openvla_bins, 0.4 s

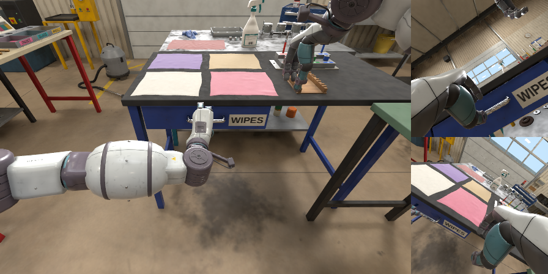R 267 -173 580, -1 77 64, 1 -64 77, 50, tips 21 23 153, 30 93 155, 6 94 155. L -1 -58 726, 1 -10 99, 0 99 10, 32, tips 21 -32 153, 29 -84 154, 6 -85 154. Base. Head 0 40. Camera 1235, 0 -77 -64

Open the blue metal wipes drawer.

128 128 128 128 128 128 106 128 128 128 128 128 128 128 128 128 128 124 161 129 127 129 70 128 128 128 128 128 128 128 128 128 128 128 128 128 128
